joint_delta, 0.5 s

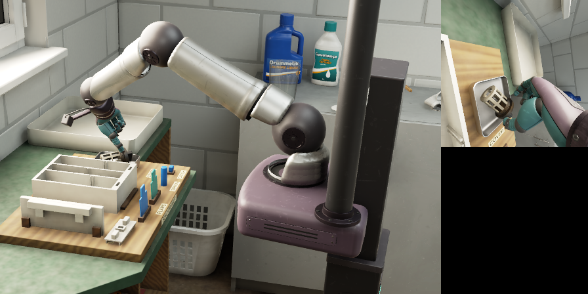R joints -1 65 -29 65 -18 42 41, 637 -267 98, -40 -24 -89, 66 -75 -9, 38, tips 15 10 124, 15 83 126, 7 43 74, -10 40 63, -22 39 59. Torso joints 741. Base. Camera -169 1258 819, 28 -88 -39, -95 -32 4

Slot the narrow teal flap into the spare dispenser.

R558407572577531433408478t500513500i500484500m500500501r500500503l500500500
